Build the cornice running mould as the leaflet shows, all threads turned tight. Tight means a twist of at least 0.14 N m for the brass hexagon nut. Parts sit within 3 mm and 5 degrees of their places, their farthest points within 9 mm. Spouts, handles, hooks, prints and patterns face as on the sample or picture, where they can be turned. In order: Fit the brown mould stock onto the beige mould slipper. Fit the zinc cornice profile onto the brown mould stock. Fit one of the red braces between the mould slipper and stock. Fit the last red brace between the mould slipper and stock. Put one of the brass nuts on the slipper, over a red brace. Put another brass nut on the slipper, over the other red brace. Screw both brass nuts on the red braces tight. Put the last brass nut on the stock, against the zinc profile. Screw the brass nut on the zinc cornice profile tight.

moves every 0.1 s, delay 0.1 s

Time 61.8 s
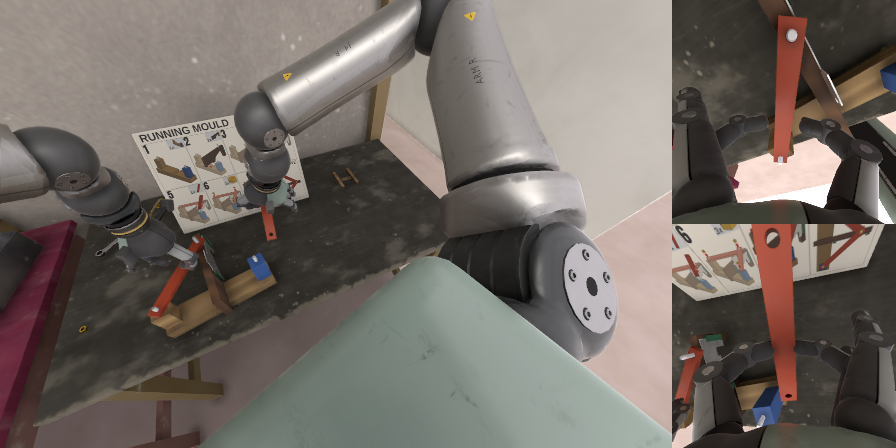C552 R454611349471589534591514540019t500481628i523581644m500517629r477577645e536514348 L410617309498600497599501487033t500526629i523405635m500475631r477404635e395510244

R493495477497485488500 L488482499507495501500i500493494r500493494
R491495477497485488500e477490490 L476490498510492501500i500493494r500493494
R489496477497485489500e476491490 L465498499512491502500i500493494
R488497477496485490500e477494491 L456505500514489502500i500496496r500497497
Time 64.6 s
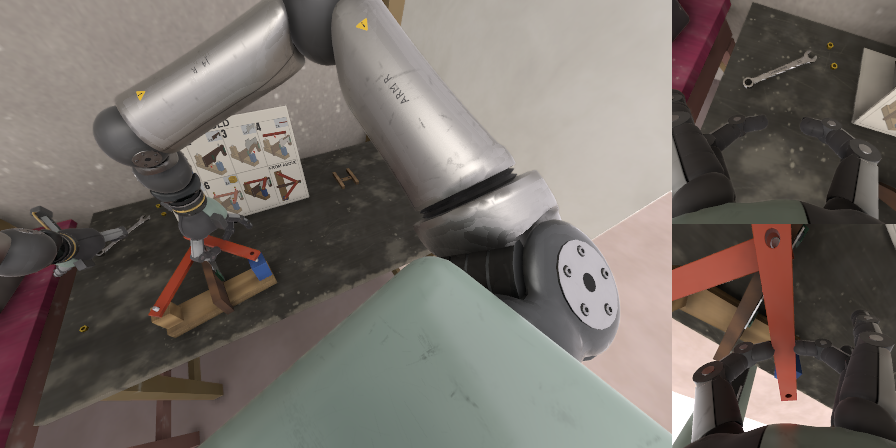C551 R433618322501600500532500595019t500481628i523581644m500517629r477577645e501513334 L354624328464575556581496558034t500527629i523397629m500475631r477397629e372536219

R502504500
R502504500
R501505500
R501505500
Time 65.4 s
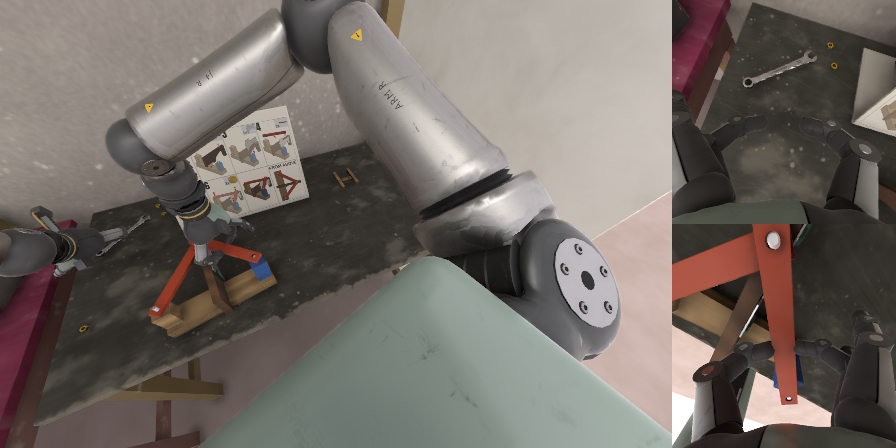C551 R433622323501600500532500595019t500481628i523581644m500517629r477577645e500516335 L354624328464575556581496558034t500527629i523397629m500475631r477397629e372536219

R501504500
R501502500
hold
hold
Rt500504499m500494498 L503497500498502502500t500496500m500504500
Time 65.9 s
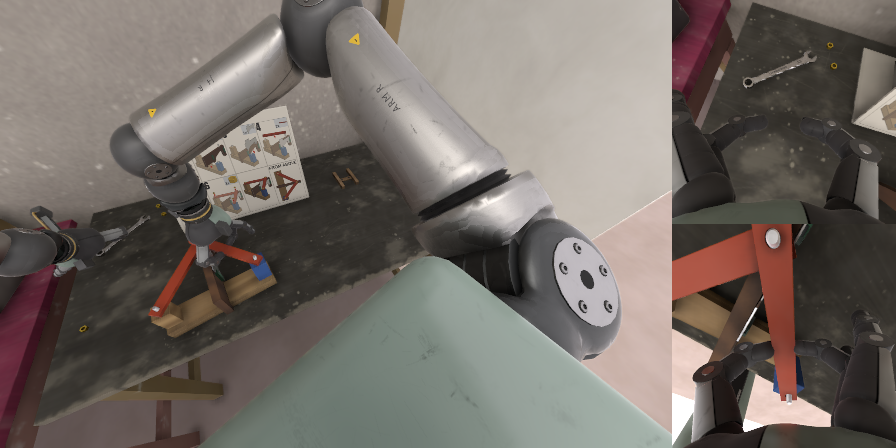C551 R433624323500600500532500595019t500481628i523581644m500517629r477577645e499517335 L354623328464575556581496558034t500527629i523397629m500475631r477397629e372536219

Rt500500501m500499500 L506494501497505505500t500495500m500505500
R501499500t500499500m500501500 L509491503497506507500m500505500
R501498500t500499500 L510490503496505507500t500497500m500505500
R502496500t500499500m500501500 L512487504496505507500t500497500m500503500
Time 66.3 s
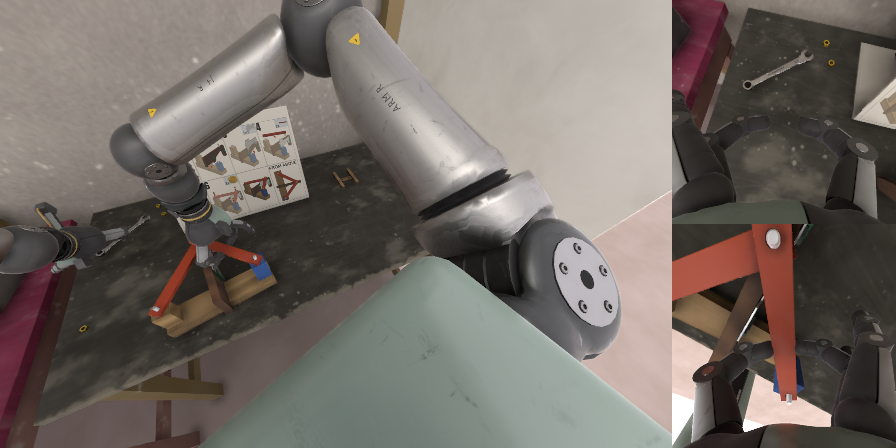C551 R433623323500600500532500595021t500480629i523581644m500519630r477577645e499517335 L356621329462574555585504553026t500523629i523397629m500480631r477397629e373533222

R502493500t500499500i500501499r500502499 L513485504495507508500
R502488499t500494500i500504498m500505500r500505498 L516483504495508509500t500500499i500501501m500503499r500501501
R502484499t500493500i500513492m500506500r500515493 L516481504495507509500t500501500i500501500m500501500r500500501
R501480499t500495500i500514492m500504500r500515492 L517481505494507509500t500500499m500502499
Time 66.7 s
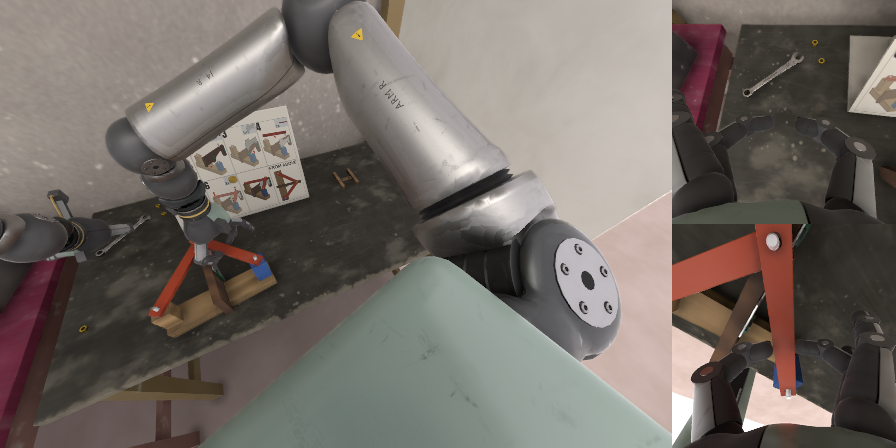C551 R433621323500600500532500595024t500478629i523581644m500520630r477579644e500515335 L360616330459573554588516545021t500521629i523397629m500482631r477397629e375529224

R501478500500501500500i500516489r500516490 L517481505493508509500t500499500i500499500m500499500
R503480501501506502500i500511492r500511492 L516483505494507509500t500498500
R504482503501513505500i500507494m500500501r500509493 L514485504495506508500r500499499
R507482506501520508500i500504496r500506495 L513487504495506507500
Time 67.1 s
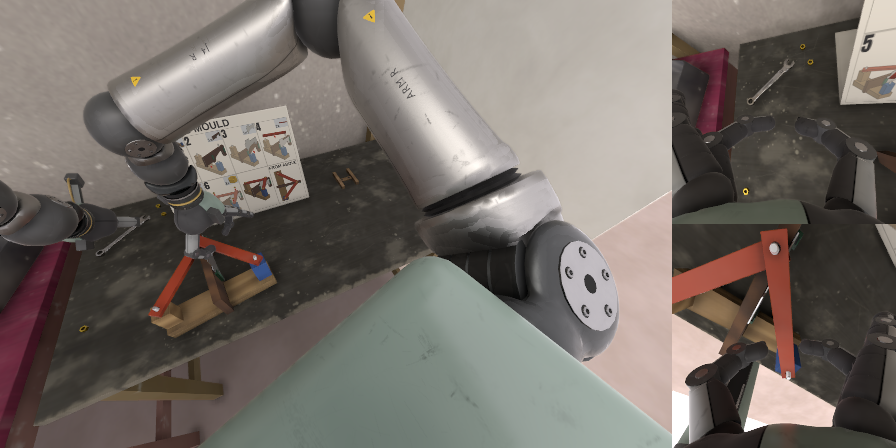C551 R433612323498600501538500593033t500473628i523599632m500524630r477598633e505510335 L367608333455572552589533531020t500520629i523397629m500483630r477399630e381521231

R510481510501524510500 L511489503495506507500
R512479514501528512500i500504496 L509491503495505506500
R514478517500531513500i500504496e538497514 L507492501496504505500
R514478518498532513500i500504496e540499513 L504495500498503503500
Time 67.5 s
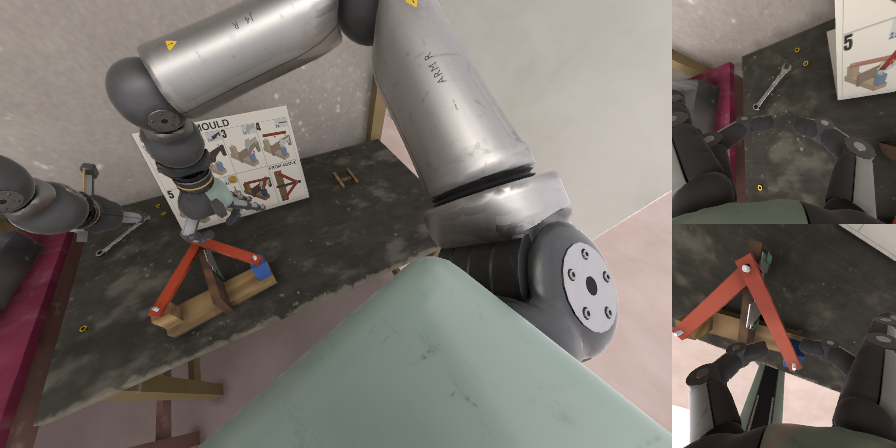C551 R437603328484599506569507572033t500473628i523599632m500524631r477602630e520509341 L371604334452572551588543521020t500520629i523397629m500482630r477398630e384518234

R514478518496531514500e541502512
R515478519495531514500
R516477521494531514500
R515476521493530515500i500504496
